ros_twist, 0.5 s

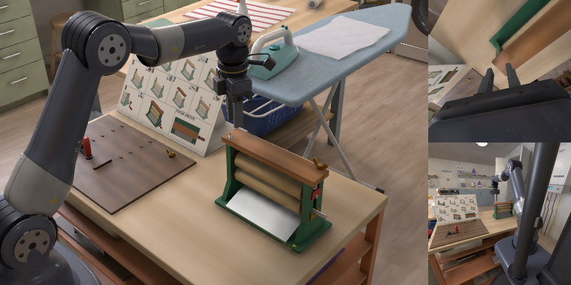R 612 -25 226, -1 -2 -100, -43 -90 2, 29. Base. Camera -169 -763 860, 58 60 -55, 70 -71 -4

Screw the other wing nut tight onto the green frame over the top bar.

twist: {linear: {x: -0.006, y: 0.164, z: -0.088}, angular: {x: 0.01, y: 0.01, z: 1.28}}
gripper: {position: 0.029}
cmd_vel: {linear: {x: 0.000, y: 0.000}, angular: {z: 0.000}}
